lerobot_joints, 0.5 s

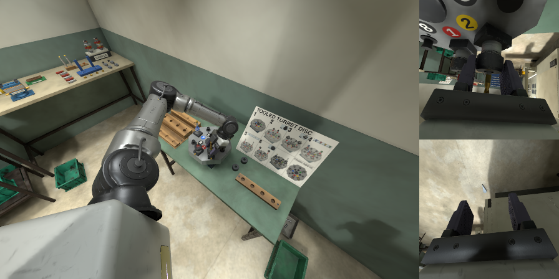R joints 108 89 -90 132 102 -103 6, 322 -411 401, 0 0 -100, 62 -79 0, 61. L joints 49 80 -76 103 96 -95 33, 297 486 146, -56 -11 -82, 21 -98 -1, 41. Torso joints 432. Base. Head 75 52. Camera 179 73 769, 16 60 -78, 97 -25 0
{"right_j1.pos": 108.0, "right_j2.pos": 89.4, "right_j3.pos": -90.4, "right_j4.pos": 132.0, "right_j5.pos": 102.1, "right_j6.pos": -102.8, "right_j7.pos": 6.0, "right_grip.pos": 64, "left_j1.pos": 49.1, "left_j2.pos": 80.4, "left_j3.pos": -76.4, "left_j4.pos": 102.8, "left_j5.pos": 96.5, "left_j6.pos": -94.9, "left_j7.pos": 32.9, "left_grip.pos": 44, "t1.pos": 432.2, "forward.pos": 0.0, "left.pos": 0.0, "turn_left.pos": 0.0, "pan.pos": 75.3, "tilt.pos": 51.5}

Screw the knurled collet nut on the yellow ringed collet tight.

{"right_j1.pos": 108.0, "right_j2.pos": 89.3, "right_j3.pos": -90.4, "right_j4.pos": 132.0, "right_j5.pos": 102.1, "right_j6.pos": -102.8, "right_j7.pos": 6.0, "right_grip.pos": 64, "left_j1.pos": 49.2, "left_j2.pos": 78.1, "left_j3.pos": -79.7, "left_j4.pos": 119.1, "left_j5.pos": 63.0, "left_j6.pos": -103.2, "left_j7.pos": -7.0, "left_grip.pos": 33, "t1.pos": 432.2, "forward.pos": 0.0, "left.pos": 0.0, "turn_left.pos": 0.0, "pan.pos": 75.3, "tilt.pos": 51.5}
